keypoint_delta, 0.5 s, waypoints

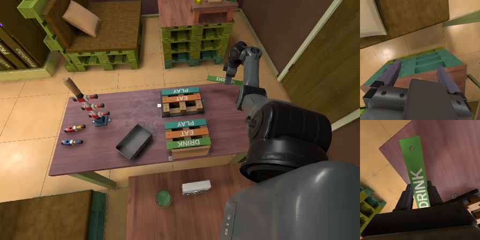R 291 740 701, 0 100 0, -25 0 -97, 37. L -506 718 -155, 0 100 0, 33 0 94, 94. Base. Head -71 60. Camera 828, 0 87 49, 100 0 0

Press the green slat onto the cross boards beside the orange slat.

R463500478513500465487500535 L500500500
